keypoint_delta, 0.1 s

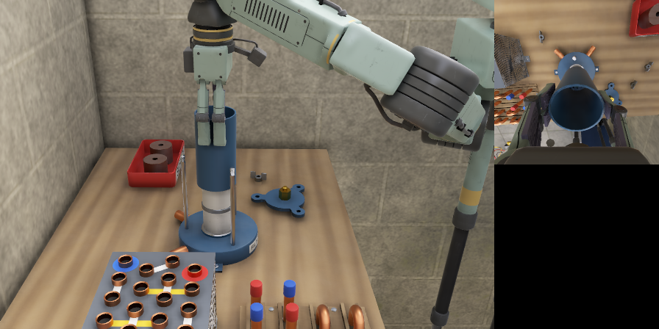R -53 334 806, 0 100 0, 9 0 100, 71. Base. Camera 568, 0 45 89, 100 0 0

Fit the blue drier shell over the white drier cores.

R501529499500500511498500490 B500500500
